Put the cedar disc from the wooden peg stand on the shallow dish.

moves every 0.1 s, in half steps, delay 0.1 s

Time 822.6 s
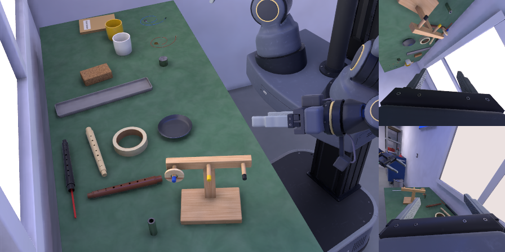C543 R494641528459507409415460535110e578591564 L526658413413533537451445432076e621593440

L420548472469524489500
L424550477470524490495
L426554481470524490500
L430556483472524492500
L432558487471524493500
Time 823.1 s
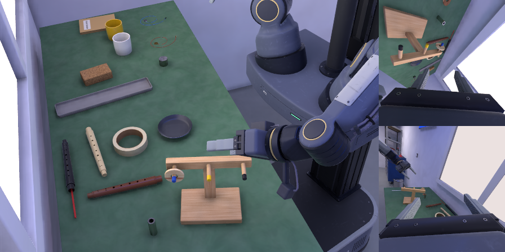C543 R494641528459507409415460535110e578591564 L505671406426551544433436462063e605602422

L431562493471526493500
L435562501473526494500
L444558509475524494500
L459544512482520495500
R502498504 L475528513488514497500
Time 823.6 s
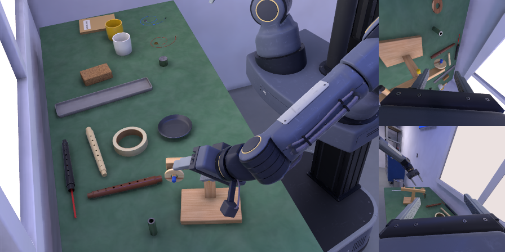C543 R493641528459507409415460535110e578591564 L489687405440566546424435494063e585613414

L488516507491506499500
hold
L501500503
hold
hold
hold
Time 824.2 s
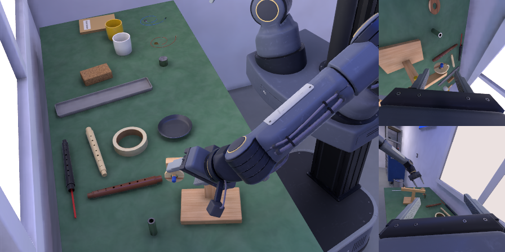C543 R494641528459507409415460535110e578591564 L486690407443568545423436500063e581615414

hold
hold
L503496502
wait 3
L492510509
L484522518
L479530522
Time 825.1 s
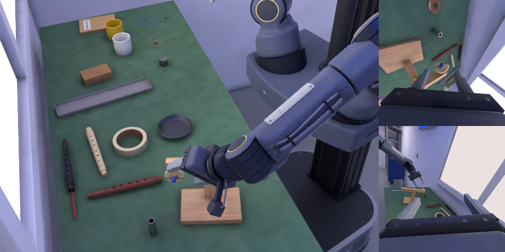C543 R494641528459507409415460535110e578591564 L486691407443568545423436500063e580615414

L480528520
L481524519500502500500
L483518515
L489512510500500500500
L496506507
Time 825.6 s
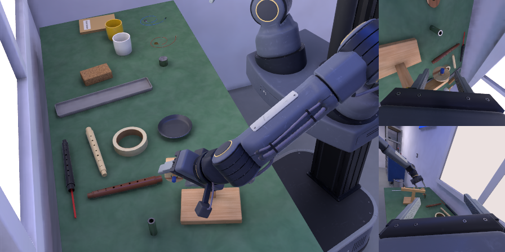C543 R493641528459507409415460535110e578591564 L480698412443568546423436501063e575619413

L500504504
hold
hold
L502498501500500500473
hold
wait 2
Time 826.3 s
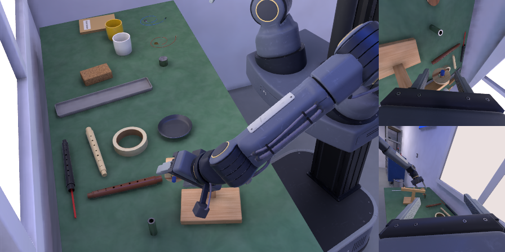C543 R494641528459507409415460535110e578591564 L479699413443568546423436501063e574619413

hold
hold
hold
hold
hold
L502498501500500500490
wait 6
L502494501
L501492498
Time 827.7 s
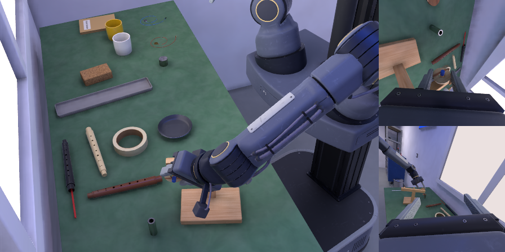C543 R493641528459507409415460535110e578591564 L479699413443568546423436501044e574619413

L501494491
L502498482
L500498474
L501498469
L501498472
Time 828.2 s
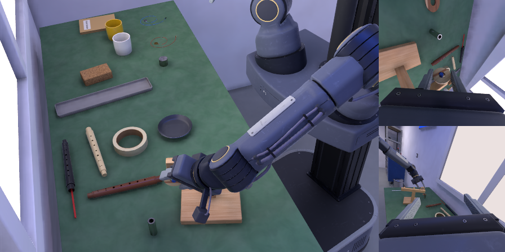C543 R493641528459507409415460535110e578591564 L479698408443568546423436501044e574620412

L501498479
L500498488
hold
hold
hold
L502486497499500502500
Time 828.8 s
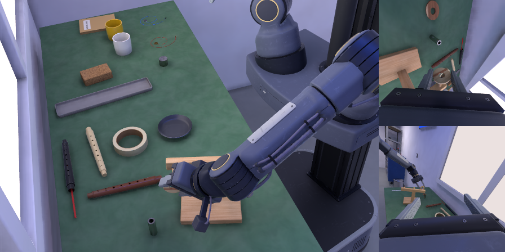C543 R494641528459507409415460535110e578591564 L479698404443568546423436501044e573622411

L501472491498502503500
L501450498491506506500
L499436513486512510500
L499438538480518513500
L499452557475520517500
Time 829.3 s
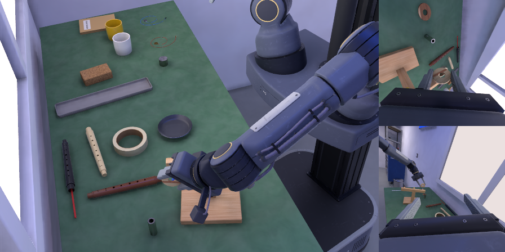C543 R494641528459507409415460535110e578591564 L479689404442568545426433507044e576618413

L499468568474522519500
L498480573475522517500
L498490573474522514500
L499496575473522516500
L499504575473522516500
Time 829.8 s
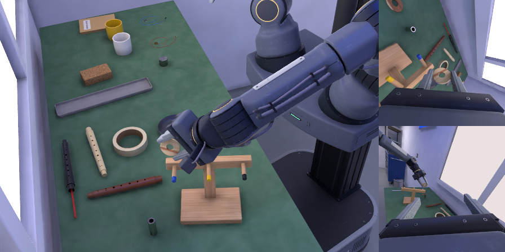C543 R493641528459507409415460535110e578591564 L478682421440569540441428537044e581609420

L500508574474520514500
L500512574474522514500
L499514575471522515500
L500518574472522513500
L501522572472522513500
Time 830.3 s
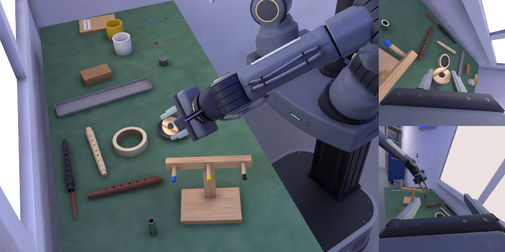C543 R493641528459507409415460535110e578591564 L477685441438570535462434565044e582605424

L501526569472522513500
L499530571472522513500
L499532568474522512500
L500536567472522510500
L499538564472522510500
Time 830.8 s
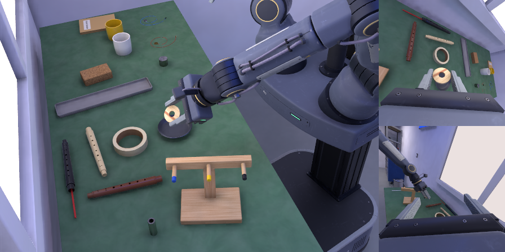C543 R493641528459507409415460535110e578591564 L477693461436571530486452587044e574604431

L500540562472522510500
L500544559472522510500
L501548558472524510500
L501550553472522510500
L502552552470522509500
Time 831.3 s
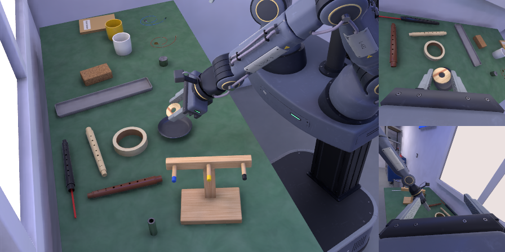C543 R493641528459507409415460535110e578591564 L476704475435572525507473596044e564605441

L501554546471522508500
L501552539474520507500
L500542529480516506500
L502524516489510502500
L503510507494504501500
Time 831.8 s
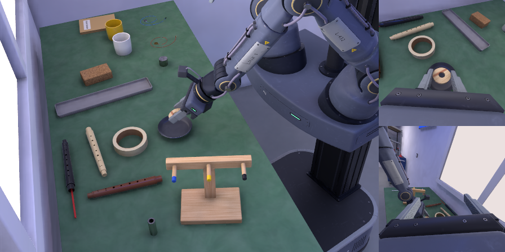C543 R493641529459507409415460535110e578591564 L476718487435573520528499596044e551609459

L503504502
hold
hold
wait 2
L494512501
L489526502
